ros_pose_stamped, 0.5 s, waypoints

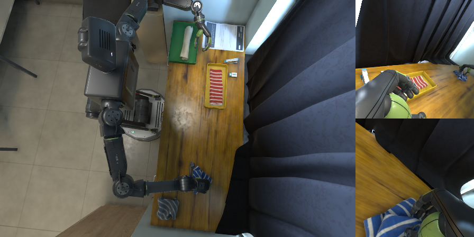R 517 -505 799, 0 0 -100, 99 -14 0, 27, tips 16 27 124, 21 68 125, 4 70 125, -13 67 122, -28 69 109. L 452 286 944, -29 -81 -51, -94 34 0, 36, tips 15 -21 125, 21 -72 125, 4 -72 125, -13 -72 122, -27 -75 110. Base. Camera 367 -360 1922, -2 20 -98, 100 8 0
right_pose: {position: {x: 0.5171, y: -0.5054, z: 0.7989}, orientation: {x: -0.754, y: -0.657, z: 0.001, w: 0.002}}
right_gripper: {position: 0.0274}
right_thumb: {thumb_x: 0.0156, thumb_y: 0.0266, thumb_z: 0.1238}
right_index: {index_x: 0.0212, index_y: 0.0684, index_z: 0.1252}
right_middle: {middle_x: 0.0038, middle_y: 0.0696, middle_z: 0.1252}
right_ring: {ring_x: -0.0128, ring_y: 0.0669, ring_z: 0.1216}
right_little: {little_x: -0.0278, little_y: 0.0691, little_z: 0.1091}
left_pose: {position: {x: 0.4518, y: 0.2864, z: 0.9441}, orientation: {x: 0.499, y: -0.711, z: 0.285, w: 0.406}}
left_gripper: {position: 0.0355}
left_thumb: {thumb_x: 0.0150, thumb_y: -0.0215, thumb_z: 0.1245}
left_index: {index_x: 0.0213, index_y: -0.0719, index_z: 0.1251}
left_middle: {middle_x: 0.0039, middle_y: -0.0722, middle_z: 0.1251}
left_ring: {ring_x: -0.0129, ring_y: -0.0725, ring_z: 0.1218}
left_little: {little_x: -0.0274, little_y: -0.0746, little_z: 0.1096}
base: {forward: 0.0000, left: 0.0000, turn_left: 0.000}

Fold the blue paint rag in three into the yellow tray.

right_pose: {position: {x: 0.5168, y: -0.5051, z: 0.7991}, orientation: {x: -0.751, y: -0.661, z: -0.001, w: 0.006}}
right_gripper: {position: 0.0157}
right_thumb: {thumb_x: 0.0152, thumb_y: 0.0317, thumb_z: 0.1245}
right_index: {index_x: 0.0211, index_y: 0.0608, index_z: 0.1253}
right_middle: {middle_x: 0.0038, middle_y: 0.0623, middle_z: 0.1252}
right_ring: {ring_x: -0.0128, ring_y: 0.0599, ring_z: 0.1217}
right_little: {little_x: -0.0278, little_y: 0.0619, little_z: 0.1091}
left_pose: {position: {x: 0.4518, y: 0.2865, z: 0.9441}, orientation: {x: 0.499, y: -0.711, z: 0.285, w: 0.406}}
left_gripper: {position: 0.0359}
left_thumb: {thumb_x: 0.0149, thumb_y: -0.0216, thumb_z: 0.1246}
left_index: {index_x: 0.0213, index_y: -0.0713, index_z: 0.1251}
left_middle: {middle_x: 0.0039, middle_y: -0.0721, middle_z: 0.1251}
left_ring: {ring_x: -0.0129, ring_y: -0.0726, ring_z: 0.1217}
left_little: {little_x: -0.0274, little_y: -0.0747, little_z: 0.1096}
base: {forward: 0.0001, left: 0.0000, turn_left: 0.000}
